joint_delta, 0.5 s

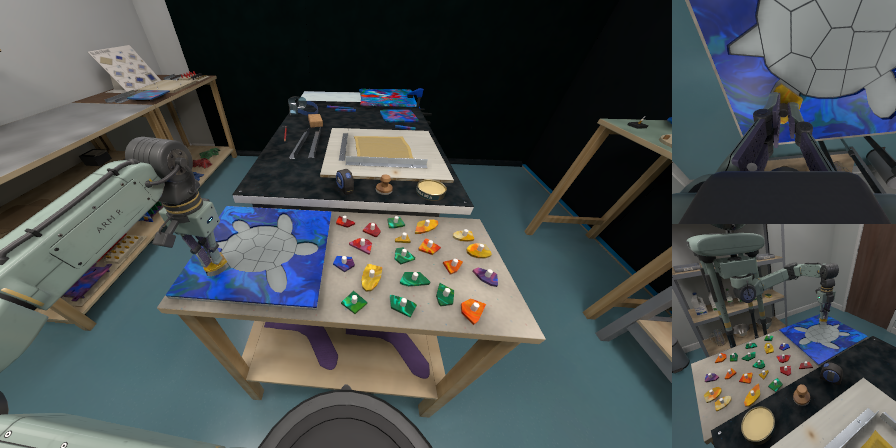R joints -95 100 79 103 -102 -98 -2, 585 329 59, 0 0 -100, -13 -99 0, 9. Torso joints 618. Base. Camera 239 7 494, 74 6 -67, 9 -100 0

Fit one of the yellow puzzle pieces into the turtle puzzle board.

R497483514510519511498497 B500500500
